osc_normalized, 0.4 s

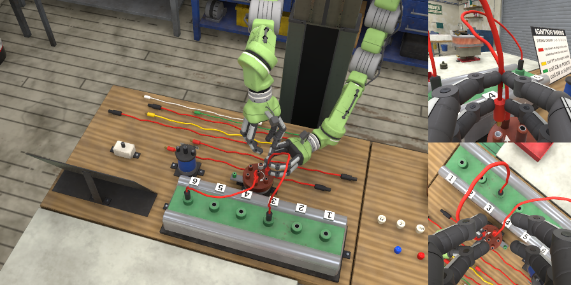R 735 -60 1207, 21 17 -96, 64 -77 0, 25, tips 18 -21 147, 18 20 147, -18 20 147, -18 -21 147. L 645 -49 981, 76 -65 -1, -65 -76 3, 0, tips 19 9 145, 18 -6 144, -18 -12 146, -18 13 146. Base. Camera 1533 69 2252, -58 -20 -79, -29 96 -2

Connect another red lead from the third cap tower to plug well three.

[0.000, 0.000, 0.000, 0.000, 0.000, 0.000, 0.59, 0.000, 0.000, 0.000, 0.000, 0.000, 0.000, 0.000, 0.000, 0.000, 0.000, 0.000, 0.000, 0.000, -0.002, -0.071, 0.013, -0.050, 0.000, 1.00, 0.000, 0.000, 0.000, 0.000, 0.000, 0.000, 0.000, 0.000, 0.000, 0.000, 0.000, 0.000, 0.000, 0.000, 0.000]
